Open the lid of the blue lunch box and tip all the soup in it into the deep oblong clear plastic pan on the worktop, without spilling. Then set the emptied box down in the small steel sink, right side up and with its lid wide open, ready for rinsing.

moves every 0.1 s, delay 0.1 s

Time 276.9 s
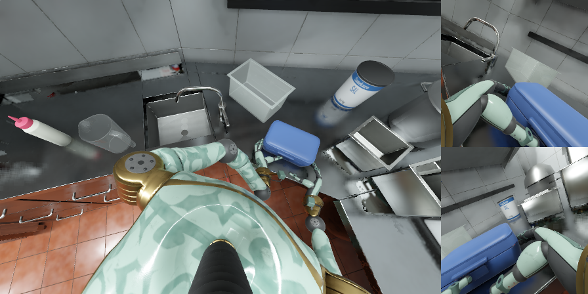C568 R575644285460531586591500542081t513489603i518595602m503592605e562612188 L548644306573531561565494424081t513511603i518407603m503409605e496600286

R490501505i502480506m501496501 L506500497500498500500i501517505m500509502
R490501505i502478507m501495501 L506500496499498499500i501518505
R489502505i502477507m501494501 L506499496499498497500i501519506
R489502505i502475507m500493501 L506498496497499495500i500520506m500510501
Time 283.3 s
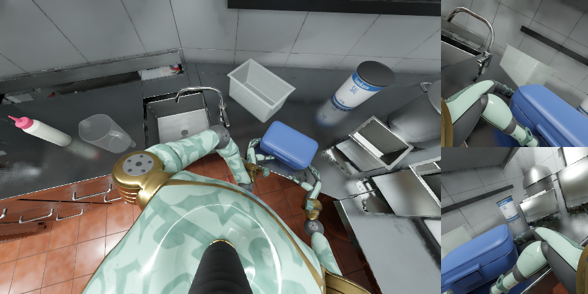C568 R574644283461531587591500541081t513490603i518582606m504590605e565610186 L541644308584531545549494413081t513511603i518415606m504410605e491596296

R491499504i501502499 L507500495500501500500i501504501
R494499503
Ri502498501 Li501512503m499502500
L501499498i501514504
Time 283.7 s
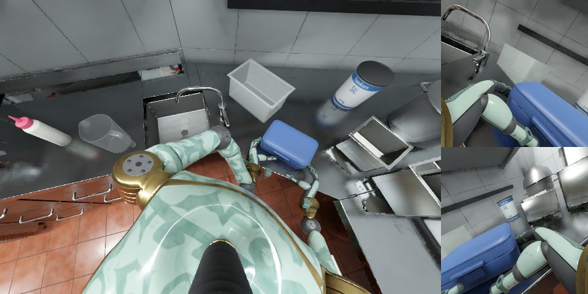C568 R572644284462531587592500540081t513490603i517589604m504590605e564611187 L543644307584531544548494413081t513511603i518406602m504409605e491596296

Li501516504
Ri502494502 Li500518505
Ri502492503 L500499498i500519505
R499499499 L496499502
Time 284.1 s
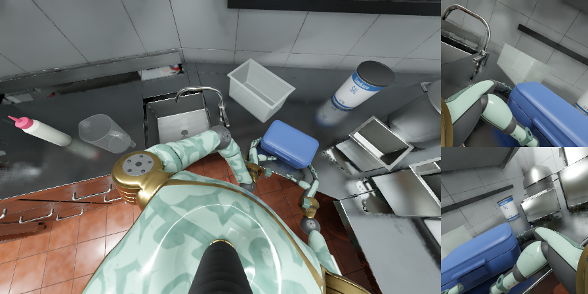C568 R572644284462531587592500540081t513489603i517594602m504590605e564611186 L543644307584531544548494413081t513510603i518409603m503411605e491596295

R502500497i502489504e498501500 L492500506501502499500i501516503
R502500498i502489504 L494500509501504499500i501512502
Ri502491503 L498499510500506500500i501509501
Ri501493502 L501499509500507500500i500505501
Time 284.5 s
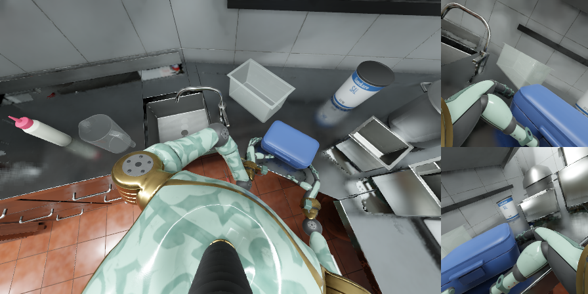C568 R573645283461531587591500540081t513489603i518589604m504590605e563611186 L541644309585531542546494411081t513510603i518421606m503411605e489595298

L503499506500507500500
R496499501i501496501 L505499501
R495499502i501498501 L506500497
R493499503i501497501 L507500494
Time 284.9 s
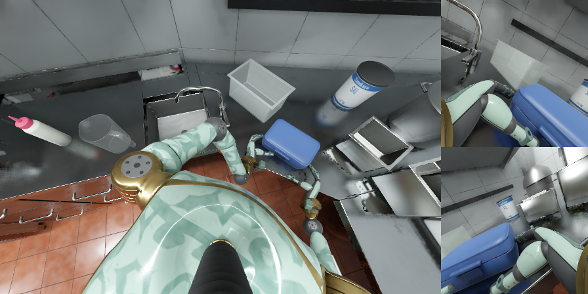C568 R574645283462531587591500540081t513490603i518587605m504590605e563611186 L543644312588531535539494408081t513510603i517419606m503411605e489593300

R492499505 L506499494
R492500504 L504499496
hold
Ri502489504
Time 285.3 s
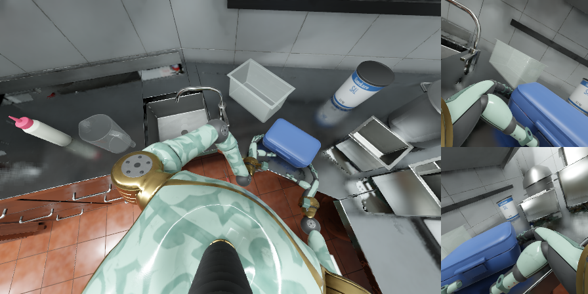C568 R572645284462531587592500540081t513490603i517593602m504590605e563611187 L545644311588531536539494408081t513510603i517412604m503411605e489593299

R495499502i502488504 Li501514503
Ri502487504
R496499502i502486505m500499501
R502499499 L498499501
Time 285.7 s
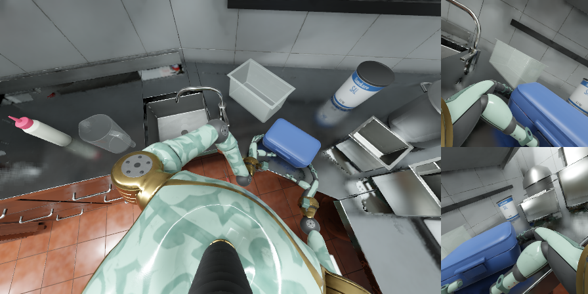C568 R572645284463531587592500539081t513489603i517593603m504590605e563611186 L545644311588531536539494408081t513510603i517412604m503411605e490593299

R508499495i502486504e511493500 L493499505500500499500
R508499495i502488503 L491500507
R505499496 L492500507500501500500i501508501
Ri500498500 L495499507500503500500i501503500
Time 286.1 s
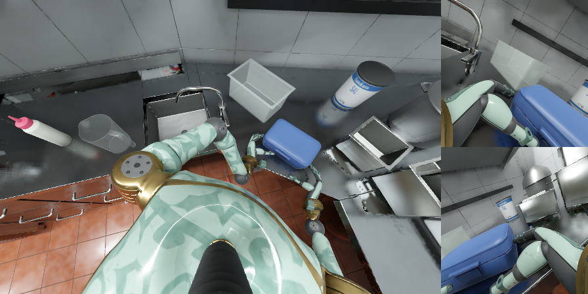C568 R575644282461531587591500541081t513489603i519581606m504589606e566609186 L543644313588531536540494408081t513510603i518423607m503411605e488593300

Ri499507499 L498499507500505500500i500492499
Ri499510498 L502500507500506500500i499488498
Ri499509498 L504500506500505500500i499488498
R497500501 L506500501500503500500i499492498
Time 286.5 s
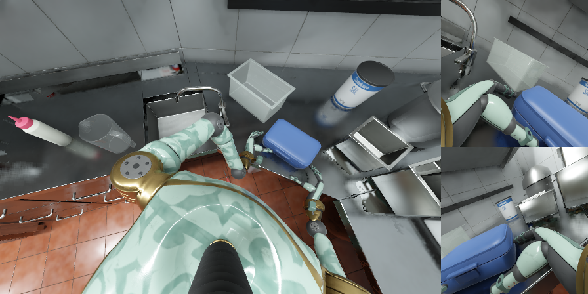C568 R576644282461531587591500541081t513490603i519585606m504589606e566609186 L543644316590531530533494406081t513510603i518419606m503411605e486591303

R495499503 L507499496i500496499
R493499504 L507499493
R493499504 L506500492
R493500504 L505500494
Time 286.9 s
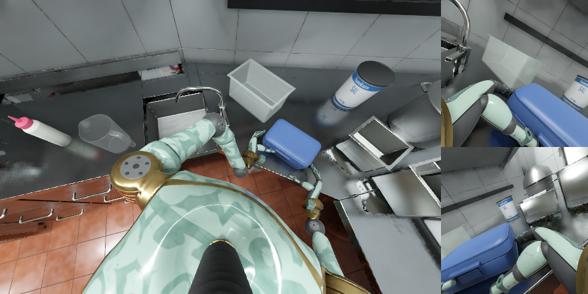C568 R574644283461531587591500541081t513490603i518588605m504589606e565610186 L546644315591531528531494405081t512510603i518411604m503411605e488591302

R493500504 L503499496
R494500504 L502500497m501500500
Ri501497501 L501500497i500504502
Ri501495502m500500499 Li501506502
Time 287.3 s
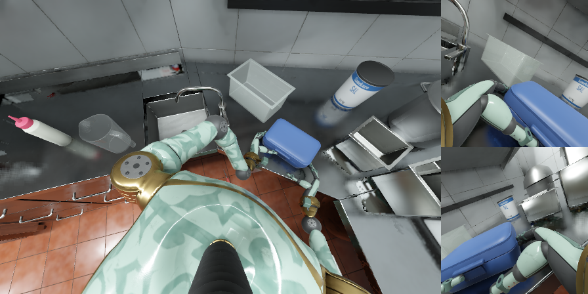C568 R573644285462531587592500540081t513490603i517593603m503590606e564611187 L548644314591531528532494405081t512510603i517407602m503409605e489591301

Ri501494502 Li501507503
Ri501494503 Li501509503m501503501
R495499503i501493503 L503499496500500500500i500510504
R493499505 L505499494500498500500i500511504m500504502
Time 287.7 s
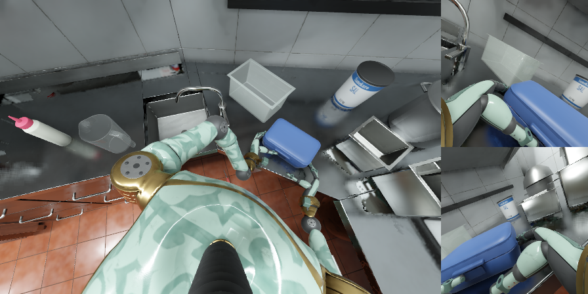C568 R573644284462531587592500540081t513489603i517592603m503590605e564611187 L548644314591531528532494405081t512511603i518406602m503408604e489591301

R493501505i502491503 L506500494500498499500i500512504m500505501
R493503504i503489504m501498501 L506501494500498499500i501514505m501507502
R492504504i503487505 L506501493500498500500i501516506
R492504505i502486505m500496502 L506501493500499500500i500518506m501509502
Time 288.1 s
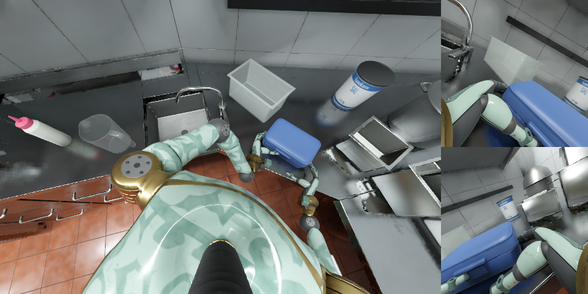C568 R573645285463531588592499539081t513489603i517595602m503592604e564612188 L549644313589531534537494407081t512511603i518404601m503406604e491593299

R491504506i502484506 L506501494499500498500t501500500i500520507m500510502
R491505506i501482506m500494502 L507500493497500497500i500521507m500510502
R491506506i501480506 L508499493495500495500i499522507m500510502
R490506506i500478507m500492502 L508498494493500493500t502499501i499523507m500511502
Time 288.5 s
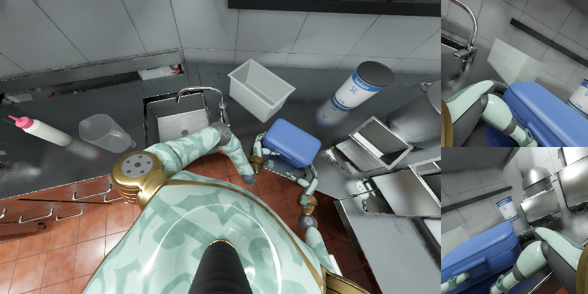C568 R573646286465531588593499537081t513489603i519597601m503594605e563613189 L550644313588530538542493409081t511512603i519405602m504407605e492594297

R490506506i499475508m500491502 L508498495491500490500t504498501i499524507m500512502
R490506507i498473508m500489502 L508497495489500488500i498525507m500513502
Ri498471508 L508497494492501491500t510497502i497526507m499513502
Ri498469508m501488502 L508498494495502495500t515498502i496526506m498514501
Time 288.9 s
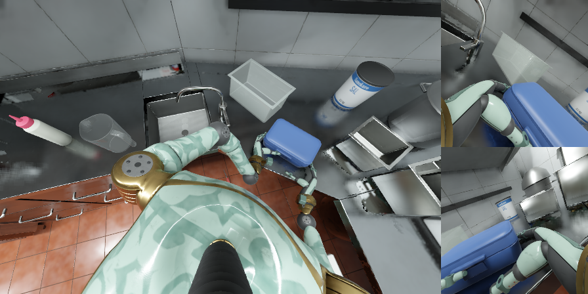C567 R574647287466531589593498536081t513489603i520598600m503594605e563614190 L550644314589523539544479413081t502511601i521406602m505407605e491595298

Ri498468508 Lt517497503i496527506m497515502
Ri497467508m501488502 Lt519497503i495527506m497515502
Ri497466507m500488501 L508498493t521496503i495528506m497516502
R487504506i498466506m500488501 L508497493493503494500t523496503i495529506
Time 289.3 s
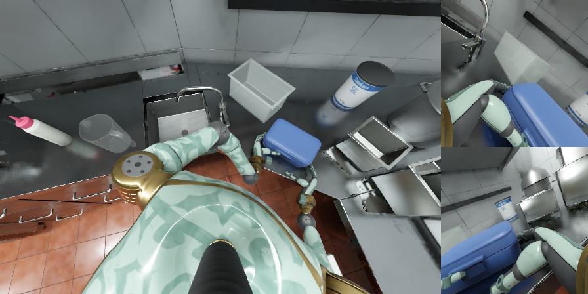C568 R574647287466531589593498536081t513489603i519595602m504592605e562614190 L550643314589522540544478413081t501512601i521407603m505407604e491595298

R486505507i499465506 L508496493490502490500t525495503i495529506m497517502
Rm500489502 L508496493488502488500t527495502
R485504507i500465505 L508496493487502488500t529495502i494529505m496518502
Ri500465505m501490502 L508497492489502491500t530495501i493529505m496519502
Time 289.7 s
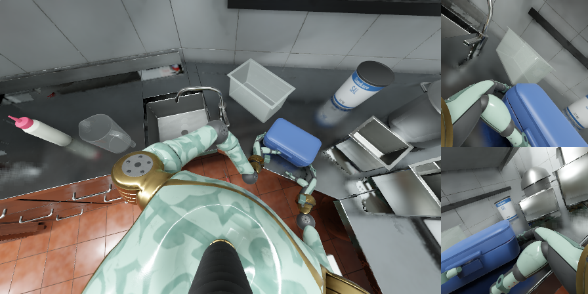C568 R573648287466531589593498536081t513490603i517592603m503589605e561614190 L549642314590517540543470415081t503511602i521408603m505407604e489594299

L509499492493503494500t507499500i495528505m497520502
Lt496502500
Ri503465505m504490502 L510499490t494503500m498521503
Lt493503500m498522503
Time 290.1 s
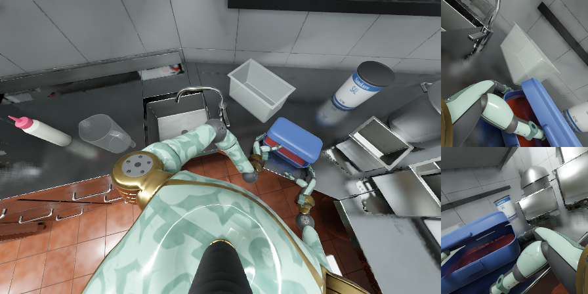C568 R573648286467531589594499535081t513490603i514592603m501589605e562614190 L549642314590514541543462418081t526508604i518410604m503407604e489594300

Lt492502499i496528504m498522502
Ri503465505m504490501 Lt492502499
Lt492501499i497527504m499523502
Ri503465505m504490501
